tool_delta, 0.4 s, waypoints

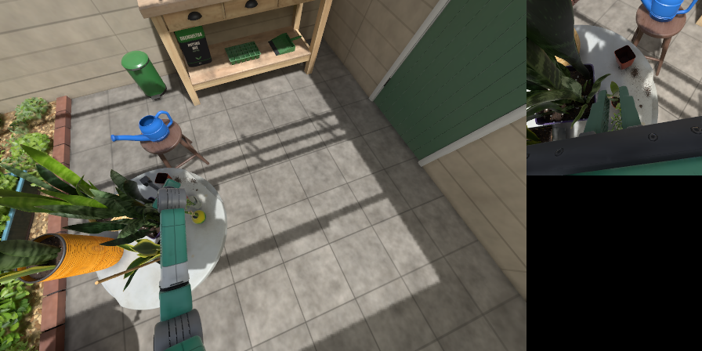R -410 696 201, -58 74 34, 39 -12 91, 16. Camera 1522, 0 93 36, 100 0 0

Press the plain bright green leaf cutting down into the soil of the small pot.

R499500501500501501499
